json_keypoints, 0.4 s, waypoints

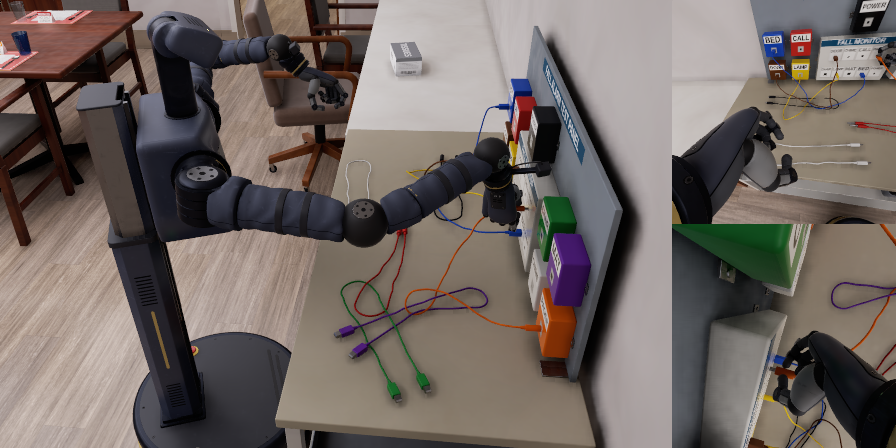R 769 -248 144, 65 55 -51, -26 -47 -84, 5, tips 17 32 106, 18 59 108, 6 44 63, -10 43 57, -22 41 51. L 438 247 223, 3 -50 -87, -100 -7 1, 14, tips 17 -26 107, 18 -68 108, 6 -44 74, -10 -40 66, -21 -39 59. Base. Camera 113 -1310 941, 17 80 -57, 97 -23 -4
{"right": {"points": [690.8, -315.1, 205.1, 772.6, -242.7, 153.9, 766.1, -254.2, 133.2], "thumb": [17.3, 32.3, 105.9], "index": [18.3, 59.2, 107.9], "middle": [6.2, 44.4, 63.4], "ring": [-9.8, 43.1, 56.7], "little": [-21.7, 41.4, 51.2]}, "left": {"points": [433.7, 307.3, 327.1, 420.4, 246.0, 223.3, 454.8, 248.6, 223.1], "thumb": [17.5, -26.2, 106.6], "index": [17.7, -67.6, 107.9], "middle": [6.5, -43.6, 74.4], "ring": [-10.0, -40.0, 65.9], "little": [-21.2, -39.1, 59.5]}, "base": [0.0, 0.0, 0.000]}

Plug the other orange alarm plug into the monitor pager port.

{"right": {"points": [675.8, -305.7, 202.7, 761.4, -235.8, 154.2, 755.4, -248.3, 132.5], "thumb": [17.3, 31.0, 106.1], "index": [17.6, 60.7, 107.2], "middle": [6.2, 43.4, 68.4], "ring": [-9.8, 43.1, 59.7], "little": [-21.1, 40.5, 52.0]}, "left": {"points": [433.8, 307.3, 327.2, 420.5, 246.0, 223.4, 454.9, 248.6, 223.2], "thumb": [17.4, -26.0, 106.6], "middle": [6.5, -43.7, 74.5], "ring": [-10.2, -40.0, 66.0], "little": [-21.0, -39.0, 59.5]}, "base": [0.0, 0.0, 0.001]}
